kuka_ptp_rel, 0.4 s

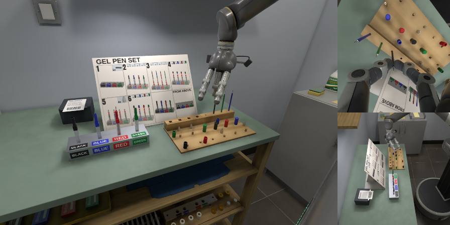R joints 67 64 49 79 -68 73 -143, 570 -386 134, -2 5 -100, -38 93 6, 0, tips 0 -13 177, 30 125 157, 0 9 177, -30 125 157. Torso joints 867. Camera 169 194 389, 69 -56 -46, -62 -79 3

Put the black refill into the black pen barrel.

PTP_REL {A1 0.81, A2 -3.24, A3 2.28, A4 0.80, A5 0.29, A6 3.58, A7 -1.02}
